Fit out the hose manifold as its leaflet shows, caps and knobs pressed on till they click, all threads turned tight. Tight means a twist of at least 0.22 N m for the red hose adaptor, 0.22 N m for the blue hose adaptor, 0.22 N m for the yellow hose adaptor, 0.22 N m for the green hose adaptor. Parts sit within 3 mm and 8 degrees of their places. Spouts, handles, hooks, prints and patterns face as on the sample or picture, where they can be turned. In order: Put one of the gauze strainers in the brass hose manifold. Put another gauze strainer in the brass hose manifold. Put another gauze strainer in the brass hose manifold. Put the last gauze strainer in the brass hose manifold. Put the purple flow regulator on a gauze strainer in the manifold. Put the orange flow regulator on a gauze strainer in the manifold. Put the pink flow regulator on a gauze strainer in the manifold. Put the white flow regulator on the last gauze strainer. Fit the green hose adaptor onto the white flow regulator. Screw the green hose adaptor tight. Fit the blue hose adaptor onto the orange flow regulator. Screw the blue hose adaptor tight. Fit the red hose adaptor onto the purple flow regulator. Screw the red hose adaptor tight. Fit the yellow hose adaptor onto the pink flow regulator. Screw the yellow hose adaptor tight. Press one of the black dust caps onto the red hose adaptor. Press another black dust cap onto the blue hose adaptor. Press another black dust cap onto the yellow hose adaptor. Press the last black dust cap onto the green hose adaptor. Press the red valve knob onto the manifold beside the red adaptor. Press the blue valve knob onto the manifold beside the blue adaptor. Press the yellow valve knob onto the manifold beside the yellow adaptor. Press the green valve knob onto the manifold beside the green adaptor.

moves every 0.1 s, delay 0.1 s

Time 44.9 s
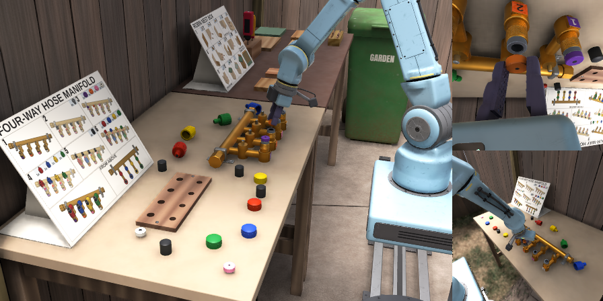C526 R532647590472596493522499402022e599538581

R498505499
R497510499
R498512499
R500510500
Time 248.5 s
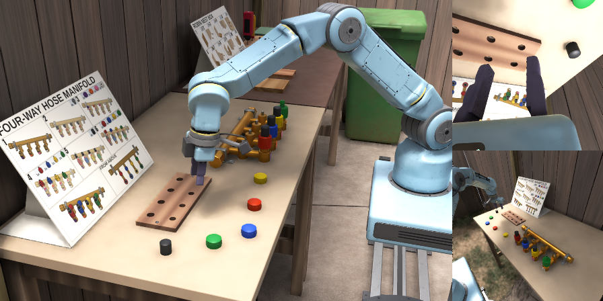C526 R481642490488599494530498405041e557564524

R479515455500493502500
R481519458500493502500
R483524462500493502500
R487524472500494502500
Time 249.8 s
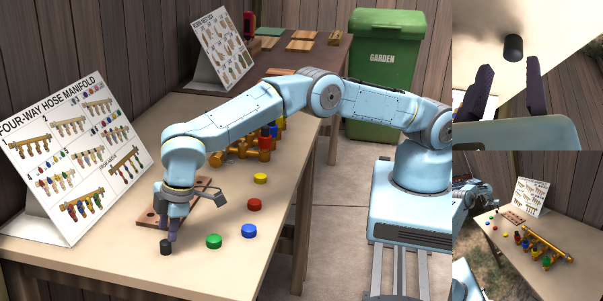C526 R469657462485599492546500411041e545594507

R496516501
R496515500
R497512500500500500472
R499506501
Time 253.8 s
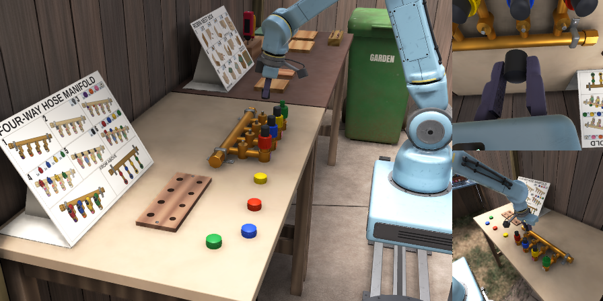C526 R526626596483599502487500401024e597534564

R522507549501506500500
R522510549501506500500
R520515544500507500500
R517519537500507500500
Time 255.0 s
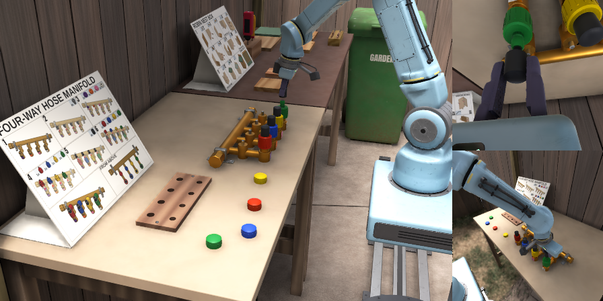C526 R541638628484599505470500405024e594539579

R499512500
R500512500
R500512500
R500511500
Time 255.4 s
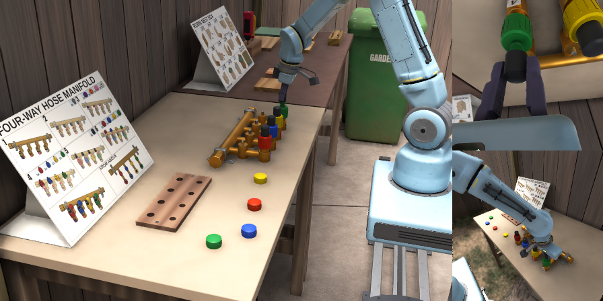C526 R541642628484599505470500405024e592540581

R500510500
R500509500
R500509500
R499511500
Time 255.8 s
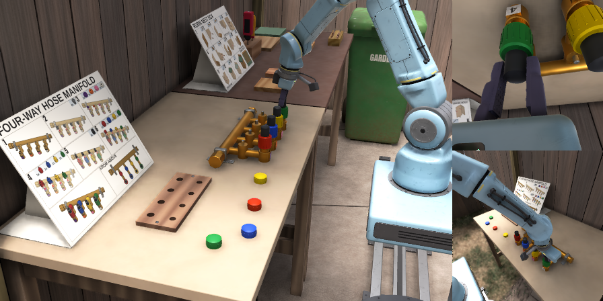C526 R541646628484598506470500405024e590541582

R499514500
R499515500
R499516500
hold
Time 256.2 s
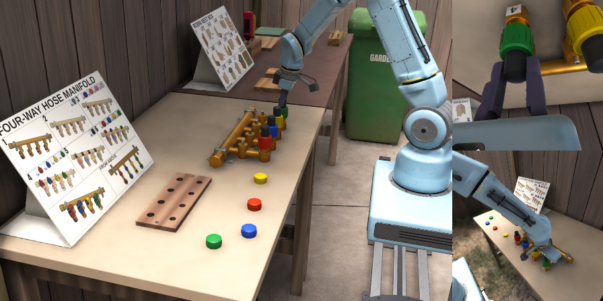C526 R541646628483598506470501405024e590541582

hold
R499512500
R500507500
R500503500
R501499500
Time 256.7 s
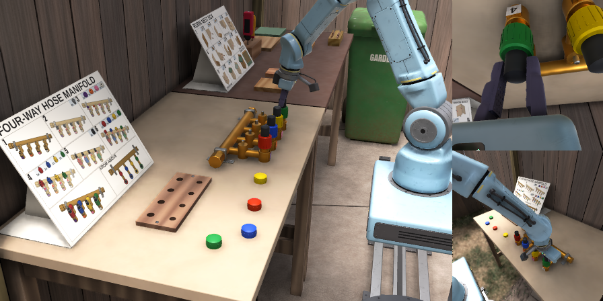C526 R541646628483598506470501405024e590541582

hold
R501498499
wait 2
R501498500500500500517
hold
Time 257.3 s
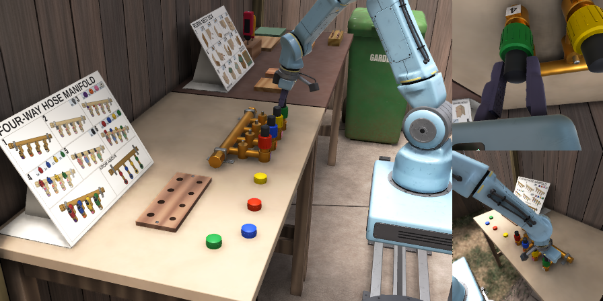C526 R541646628483598505470500405024e591541582

R501499500
hold
R500496499
R499490498
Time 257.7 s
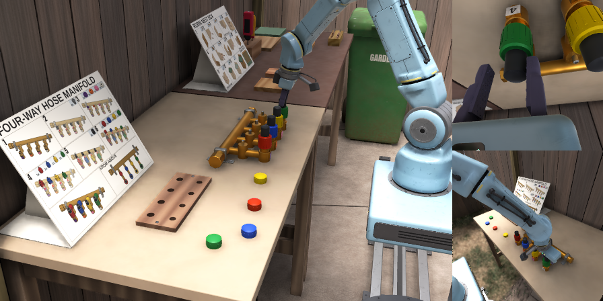C526 R541646628483598505470500405041e591541582

R498480493500500499500
R496468488499501499500
R493468477499502499500
R490479462499503498500
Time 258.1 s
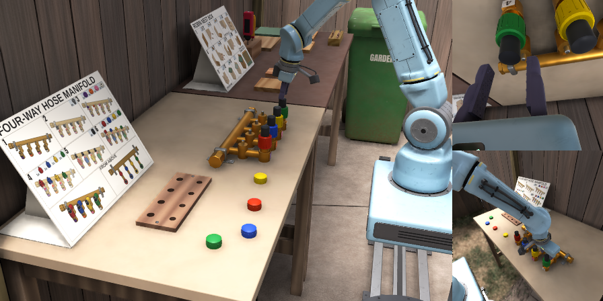C526 R540637625484599505469500405041e594538577

R487491451499503498500
R487498448499503498500
R487502449498503498500
R486504448498503499500
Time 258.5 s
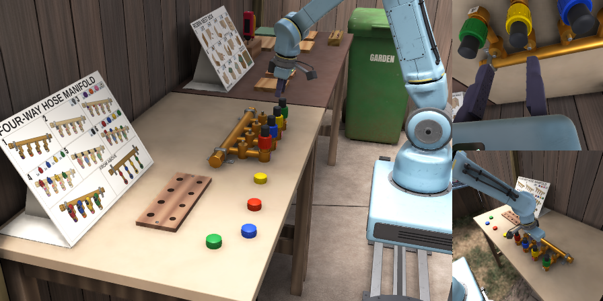C526 R536632606487599505465500406041e597535567

R487505448499502499509
R487505447499502498500
R487506448499503498500
R487507449499503499500
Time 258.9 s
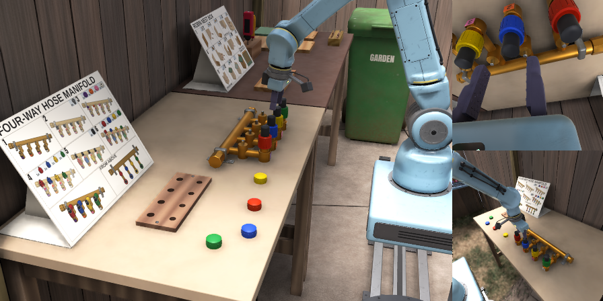C526 R530633583490599504461499408050e596534559

R487507448499502499500
R487507448498502498500
R487507448498503498500
R487507447499503499500
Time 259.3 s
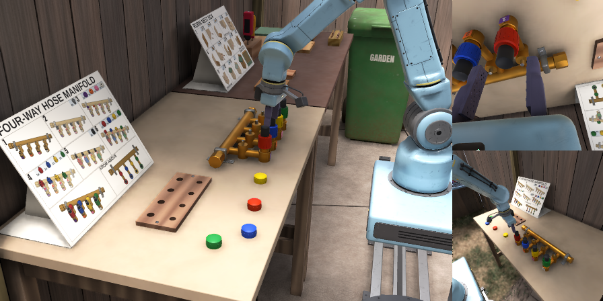C526 R525636561492600503458499409050e592535552

R487507448499502499500
R487508449499502498500e485509476
R487510449499503498500
R487512448499503499500
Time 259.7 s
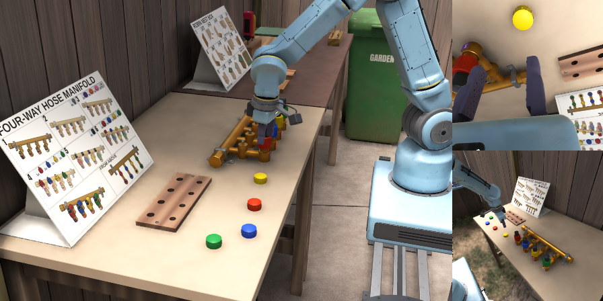C526 R519639538495600502454499411050e585538543

R488514451499503499500
R488518451499503498500
R489524456499503498500
R491530464499503498500
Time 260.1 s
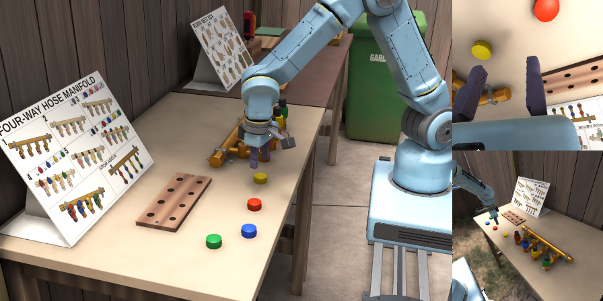C526 R515645519497600501450500413050e577545531

R494530475
R497524487499501499500
R499513497499501500500
hold
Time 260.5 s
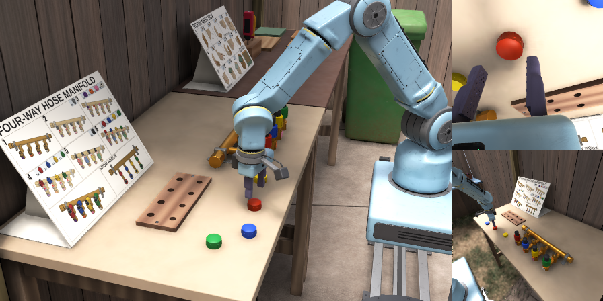C526 R511658504500600500447500415050e569553524

R500501500
hold
hold
R500504501
R501508502
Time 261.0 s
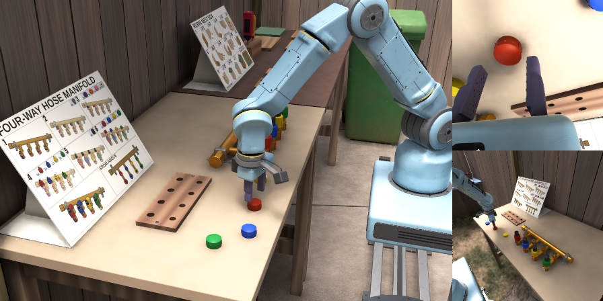C526 R511659504500600500446500416050e568553524

R502512503
R502514503
R501514503
R501510502500500500472
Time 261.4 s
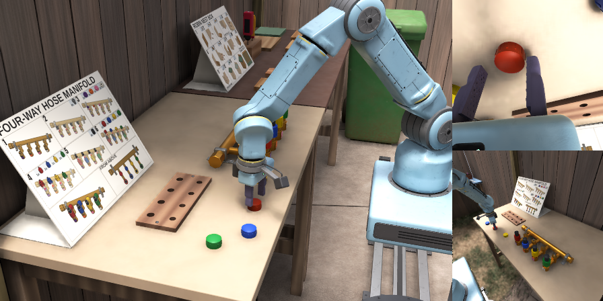C526 R512664506500600500446500416050e566555523

R501505501
R501501501
hold
hold
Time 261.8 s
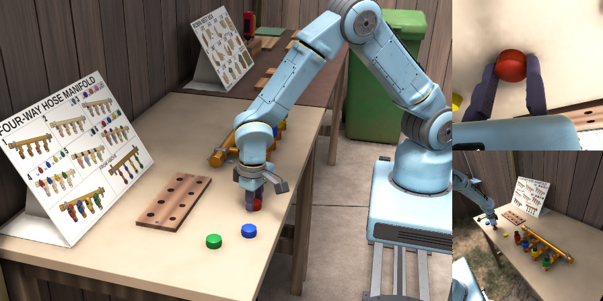C526 R512667506500600500446500416033e565556523

hold
hold
R500500500
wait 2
R500493500
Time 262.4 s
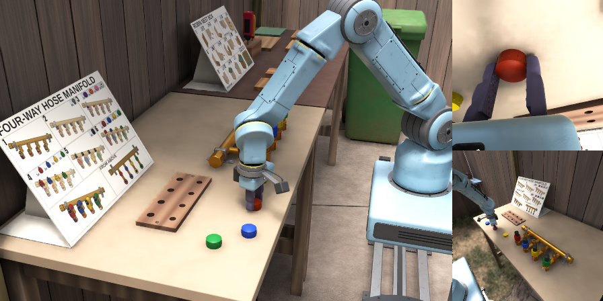C526 R512666506500600500446500416032e565556523

R500484501500501500500
R499471506500504500500
R498462513500508500500
R497463526500510500500
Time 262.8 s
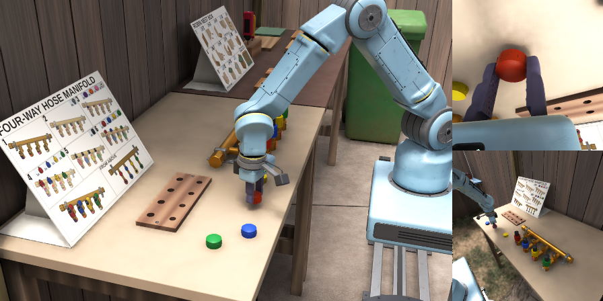C526 R512660507500600500444500417032e568553525

R496470539500510500500
R495480548500510499500
R495488551500510499500
R495494552500509500500
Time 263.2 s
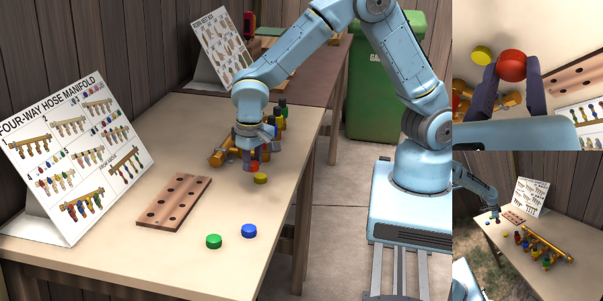C526 R510646523500600500432500426032e574546533

R496496554500509500500
R496497553501508500500
R495497553501508500500
R495498553500509500500
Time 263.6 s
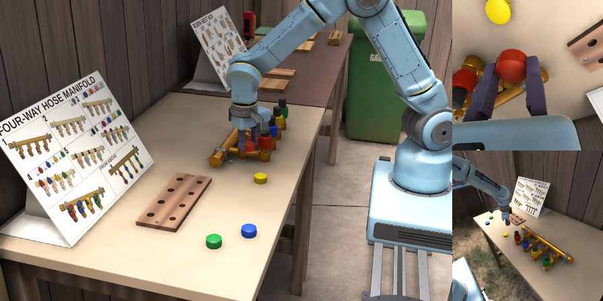C526 R508644546500600500423500436032e573545542

R495500553500509500500
R496505549500509500500
R497511543500509500500
R497513530501507500500
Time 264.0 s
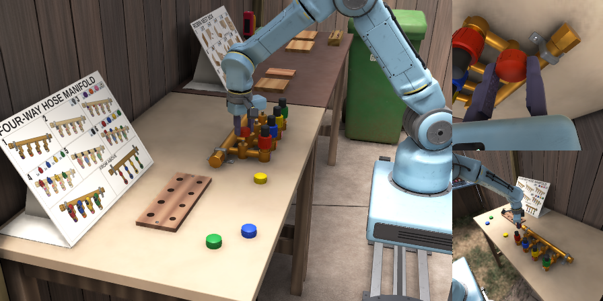C526 R506644568500600500415500447032e570547552

R498513514501504500500
R500508503
R501503501500501500500
hold
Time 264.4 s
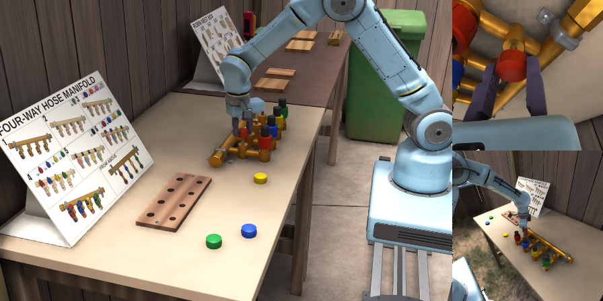C526 R505649576500600500412501453032e566550555

hold
R500504500
R501509501
R500512501
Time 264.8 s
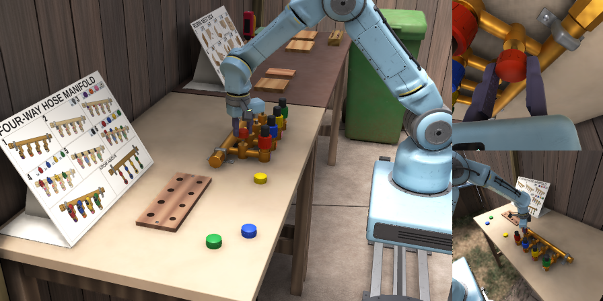C526 R505650577500600500411500454032e566550555

R500512501
R500511500
R500511500
R500510500
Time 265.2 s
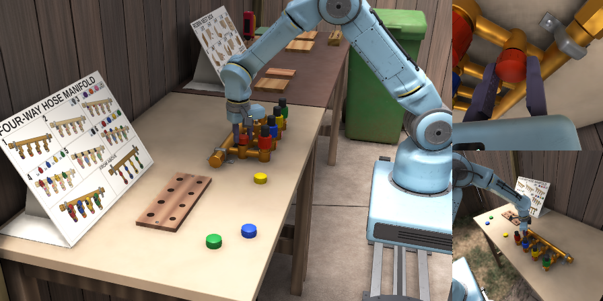C526 R505655577500600500411500454033e564552556

R500510500
R500513500
R500515500
R500515499
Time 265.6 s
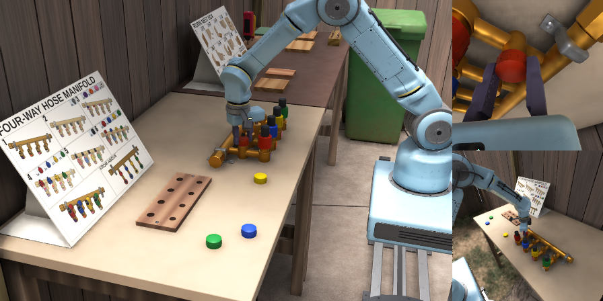C526 R505656577501600501411501454033e563553556

hold
hold
hold
R500509499
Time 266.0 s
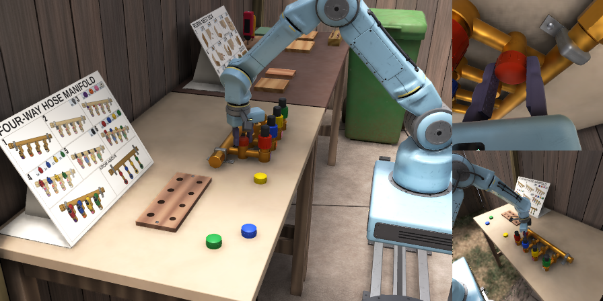C526 R505657577501600501411501454033e562553555

R500505499
R500502499
R499499499
R499498499
hold
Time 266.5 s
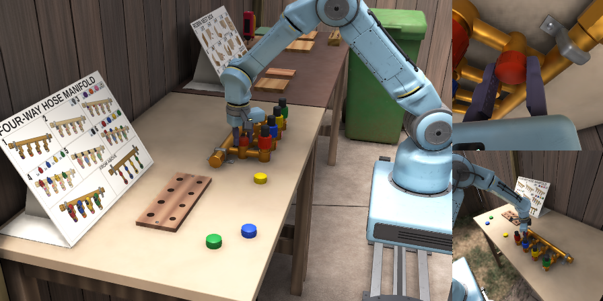C526 R505657577501600501411501454033e563553555

hold
R499498499499500501517
hold
R500498500
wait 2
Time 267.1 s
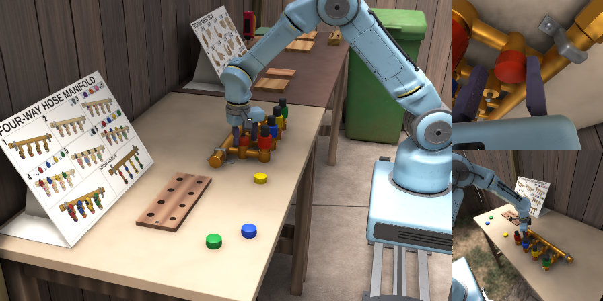C526 R505656577500600500411500454050e563553556

hold
R499497499
R497490498
R497481492500497500500
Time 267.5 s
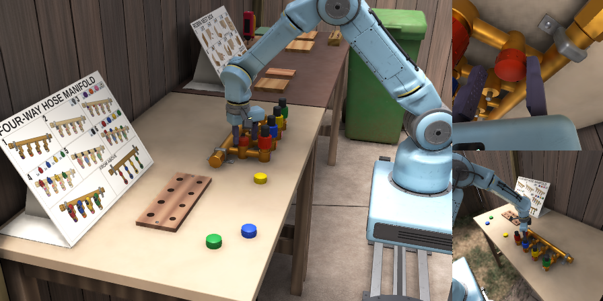C526 R505655577500600500411500454050e564553556

R498472483500493500500
R500473469500490500500
R501484455500489500500
R501495447500489499500
